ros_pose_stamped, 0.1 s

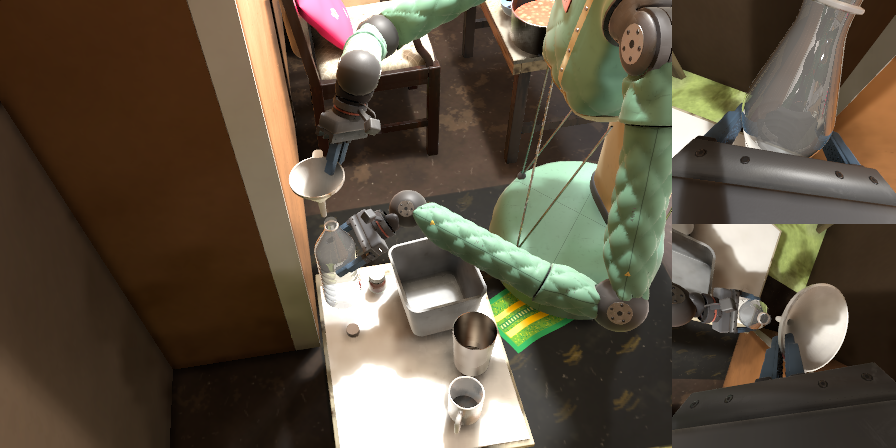R 747 282 880, 38 32 -87, 69 53 49, 6. L 773 302 604, 89 18 -41, 20 -98 0, 92. Camera 754 1245 1866, 0 -64 -77, -99 12 -10
right_pose: {position: {x: 0.7469, y: 0.2815, z: 0.8797}, orientation: {x: 0.423, y: 0.869, z: 0.235, w: 0.101}}
right_gripper: {position: 0.0056}
left_pose: {position: {x: 0.7734, y: 0.3022, z: 0.6038}, orientation: {x: -0.835, y: -0.082, z: -0.541, w: 0.055}}
left_gripper: {position: 0.0924}

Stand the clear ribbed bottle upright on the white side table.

right_pose: {position: {x: 0.7470, y: 0.2816, z: 0.8796}, orientation: {x: 0.423, y: 0.869, z: 0.235, w: 0.102}}
right_gripper: {position: 0.0062}
left_pose: {position: {x: 0.7739, y: 0.3019, z: 0.6130}, orientation: {x: -0.835, y: -0.082, z: -0.541, w: 0.055}}
left_gripper: {position: 0.0909}
